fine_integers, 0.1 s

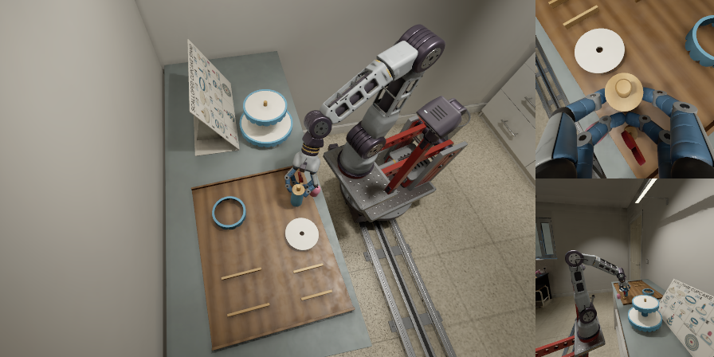R 711 115 85, 37 37 -85, 71 -70 0, 38, tips 18 -27 146, 18 27 146, -18 7 140, -18 -7 140. Base. Camera 1014 509 1001, -20 -46 -87, -91 42 -1
71140,11515,8476,-26165,-10956,-7496,3814,1808,-2740,14600,1842,2674,14557,-1842,691,13956,-1842,-676,13955,0,0,0

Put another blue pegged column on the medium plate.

71132,11518,10527,-26161,-10954,-7495,2331,1808,-1434,14300,1842,929,14162,-1842,1066,14269,-1842,-1051,14269,5,8,0
